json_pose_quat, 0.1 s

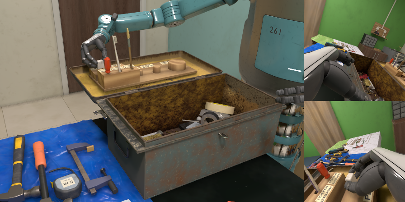R 573 -439 954, 16 87 -47, 98 -18 0, 18, tips 15 30 124, 21 62 125, 4 63 125. L 377 159 1005, 1 -92 -39, -99 4 -12, 96, tips 15 12 123, 21 -106 124, 4 -106 125. Base. Camera 1090 452 1321, -58 -68 -45, -77 64 2
{"right": {"position": [0.573, -0.439, 0.954], "rotation": [0.329, -0.660, -0.549, -0.393], "gripper": 0.018, "thumb": [0.015, 0.030, 0.124], "index": [0.021, 0.062, 0.125], "middle": [0.004, 0.063, 0.125]}, "left": {"position": [0.377, 0.159, 1.005], "rotation": [0.361, 0.554, -0.625, 0.416], "gripper": 0.096, "thumb": [0.015, 0.012, 0.123], "index": [0.021, -0.106, 0.124], "middle": [0.004, -0.106, 0.125]}, "base": [0.000, 0.000, 0.000]}

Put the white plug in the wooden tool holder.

{"right": {"position": [0.572, -0.440, 0.952], "rotation": [0.323, -0.658, -0.552, -0.398], "gripper": 0.003, "thumb": [0.018, 0.051, 0.117], "index": [0.020, 0.049, 0.120], "middle": [0.004, 0.055, 0.123]}}
